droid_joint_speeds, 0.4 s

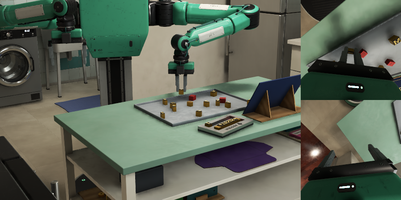R joints 96 43 -84 103 -84 99 -119, 574 -199 1100, 0 0 -100, 0 100 0, 110. L joints 88 67 -108 139 74 -78 56, 369 274 910, 0 0 -100, 29 96 0, 20. Torso joints 657. Base. Camera 2295 -88 1450, -95 11 -29, 12 99 -2

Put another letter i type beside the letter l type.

[-0.01, 0.00, -0.01, 0.00, -0.01, -0.01, 0.00, 0.00, 0.21, -0.27, 0.06, -0.61, 0.32, -0.06, -0.78, 1.00, 0.007, 0.000, 0.000, 0.000]
